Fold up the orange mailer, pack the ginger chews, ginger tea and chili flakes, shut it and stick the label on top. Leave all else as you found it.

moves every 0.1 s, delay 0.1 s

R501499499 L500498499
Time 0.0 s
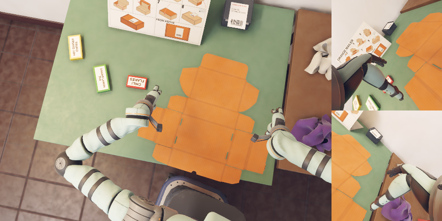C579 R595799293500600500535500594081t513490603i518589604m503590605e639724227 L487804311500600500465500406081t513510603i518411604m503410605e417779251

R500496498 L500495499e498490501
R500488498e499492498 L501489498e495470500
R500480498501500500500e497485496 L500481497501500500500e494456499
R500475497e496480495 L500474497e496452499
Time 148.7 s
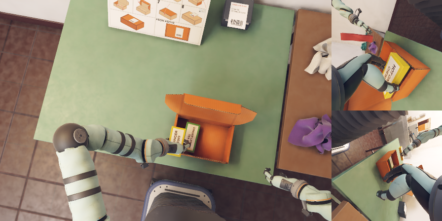C579 R601811247508589544402500518034t513516604i518562606m504563605e649715189 L514815276508590543402499519050t513494605i518431605m503431605e444719269

L550501501500499500500
L549501501
L549500501
L546500501e546503495
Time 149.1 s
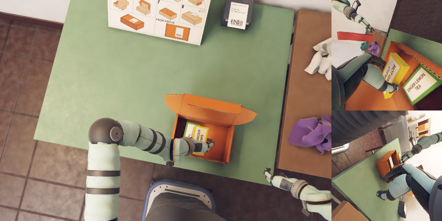C579 R601811247508589544402500518034t513516604i518562606m504563605e649715189 L534816277507590543402499518050t513494605i518431605m503431605e461720271

L528499500e528502496
Le507502499
hold
hold
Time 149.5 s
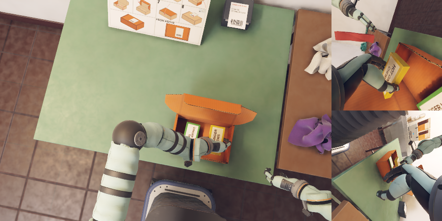C579 R601812247508589544402500518034t513516604i518562606m504563605e649715189 L547817278507590543402499518050t513494605i518431605m503431605e473721269

L499499500500500499500
hold
L499506499t501466493i500521496m501512498
L499519499t502464492i499523496m501513498
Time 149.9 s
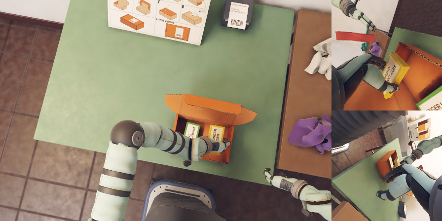C579 R601811247508589544402500518034t513516604i518562606m504563605e649715189 L547817278508590543402500518050t513494605i518431605m503431605e472722269

L499528499i499523495
L498530499e503530498
L498530499
L499531499
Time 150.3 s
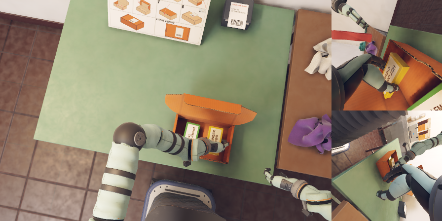C579 R601811247508589544402500518034t513516604i518562606m504563605e649715189 L547830278508590543402500518050t512494605i517432605m504431606e473736269

L499527499
L498521499
L499513499t501481498i500512499m500507499
L499505499t500499500i500501500m500501500
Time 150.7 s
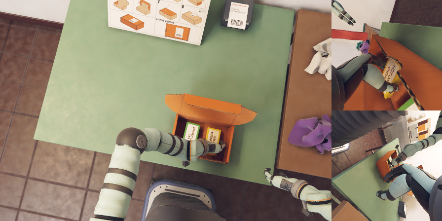C579 R601811247508589544402500518034t513516604i518562606m504563605e649715189 L547841278508590543402500518050t512494605i517432605m504431606e473745267

Lt500501500i500499500m500499500
Lt500501500i500498500m500498500
Lt500501500i500497500m500497500
Lt500501500i500497500m500497500
Lt500507500i500489500m500491500
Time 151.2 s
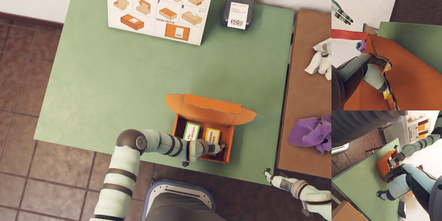C579 R601811247508589544402500518034t513516604i518562606m504563605e649715189 L547843278508590543402500518055t512497605i517430605m503429606e472747267

Lt501506500i501488500
Lt501502500i501489499
Li501497500
L499498499i500502500
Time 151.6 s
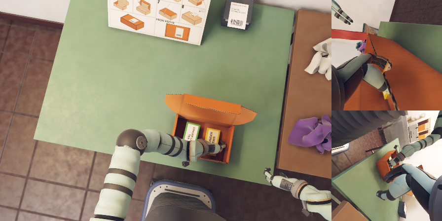C579 R601811247508589544402500518034t513516604i518562606m504563605e649715189 L547843278508590543402500518071t512503605i518418605m503420606e473747267

hold
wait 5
L498499500
hold
hold
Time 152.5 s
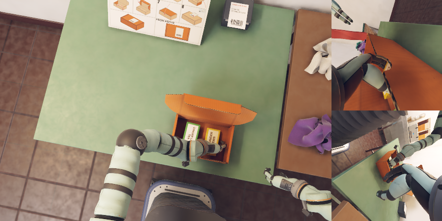C579 R601811247508589544402500518034t513516604i518562606m504563605e649715189 L546843278508590543402500518069t513501605i518420605m503420606e472747267

Li500501500
hold
R497497508501496500500t500495500i500505500m500505500 L499487499
R493494524502490500500 L499465499
R491491536503486500500 L498451500500501500500t500495500i500506500m500505500e501452508
R490491540503484500500 L497448501500503500500t500490500i500511500m500511500e499449506
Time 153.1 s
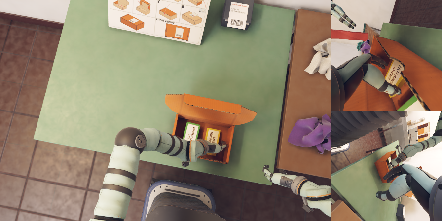C579 R600810252504589546401500510040t513513605i518566606m504567605e647713195 L546836278508590543402500518068t513501605i518421605m503420606e472741268

R490491540503484501500t500499500 L488453501501505500500t500489500i500510500m500511500e488456504
R490490539504485501500 L474462503501508499500t500497500i500505500m500505500e469468504
R490490538504485500500e484505532 L460475506502510499500t500497500i500503500m500503500e453482503
R489491538504484500500e483509530 L451489507502510499500m500502499e445496500
